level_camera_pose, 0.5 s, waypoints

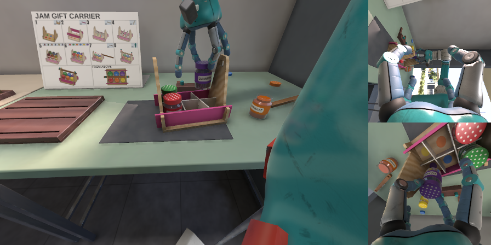R 51 69 340, 21 97 10, -48 1 88, 36, tips 0 -24 123, 75 0 122, 0 25 123, -75 0 122. L -222 -31 133, 51 1 86, -61 -71 37, 91, tips 0 53 123, 52 0 123, 0 -52 123, -53 0 123. Base. Head -49 38. Camera 184, 0 61 79, 100 0 0
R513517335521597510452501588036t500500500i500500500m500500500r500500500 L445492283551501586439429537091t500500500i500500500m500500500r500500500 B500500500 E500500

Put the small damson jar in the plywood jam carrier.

R513519335521597511451501587022t500514494m500479491 Lt500501500
